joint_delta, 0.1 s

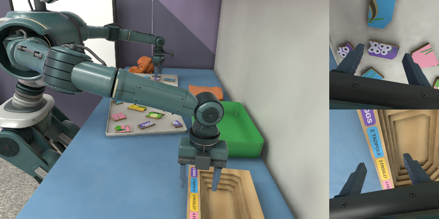R joints 96 56 -117 57 -75 74 -81, 527 -505 76, 0 0 -100, 98 -19 0, 69. L joints 79 61 -91 48 94 -79 -36, 495 575 49, -1 -1 -100, -39 -92 1, 72. Torso joints 314. Base. Camera 388 -971 498, 9 90 -42, 100 -9 3

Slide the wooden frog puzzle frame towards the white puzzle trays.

R489494501491503492502500 L500500500500500500501500 B500500500
